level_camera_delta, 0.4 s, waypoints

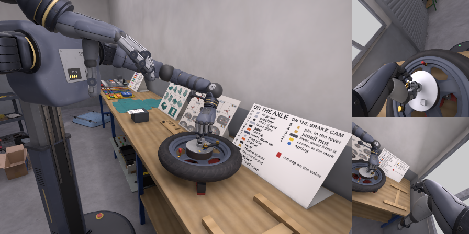R -109 64 382, 25 97 7, 93 -26 27, 96, tips 15 -11 124, 21 103 125, 4 105 126, -13 105 122, -28 103 103. L 116 364 760, -2 100 -4, 46 4 89, 15, tips 15 -26 124, 16 -68 126, 6 -43 74, -10 -41 65, -22 -39 59. Base. Camera 523, 1 34 94, 100 -2 0

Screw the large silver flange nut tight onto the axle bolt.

R500500500t500500500i500502500m501500500r500501500l500500500 L500492500500501500499t500501500i500501500m500500500r500501500l500500500
